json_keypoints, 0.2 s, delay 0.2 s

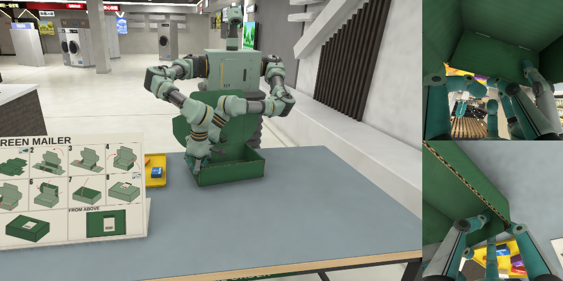R 560 -260 58, -19 0 -98, 39 -92 -7, 13, tips 0 -13 149, -2 11 145, -18 7 143. L 500 -272 94, 9 -61 -79, 62 65 -43, 12, tips 0 -4 144, 16 -10 108, -16 -10 108. Base. Camera 1437 -387 553, -90 18 -39, 19 98 2
{"right": {"points": [583.4, -259.4, 176.0, 554.0, -244.4, 59.4, 566.8, -274.8, 57.0], "thumb": [0.0, -13.3, 149.1], "index": [-1.7, 11.1, 144.7], "middle": [-17.7, 7.1, 142.8]}, "left": {"points": [488.8, -198.9, 188.7, 509.8, -262.0, 87.5, 489.9, -282.7, 101.3], "thumb": [0.0, -4.1, 144.3], "index": [16.4, -9.5, 108.3], "middle": [-16.0, -9.5, 108.3]}, "base": [0.0, 0.0, 0.000]}

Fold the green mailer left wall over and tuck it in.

{"right": {"points": [583.9, -258.3, 177.2, 554.4, -243.4, 60.7, 567.5, -274.4, 58.3], "thumb": [-1.0, 17.6, 130.0], "index": [-1.7, -14.3, 137.2], "middle": [-14.2, -2.9, 139.1]}, "left": {"points": [487.5, -198.1, 169.5, 504.5, -264.7, 70.6, 492.1, -277.7, 79.2], "thumb": [0.0, 0.8, 147.3], "index": [16.4, -9.5, 107.8], "middle": [-16.1, -9.6, 108.3]}}
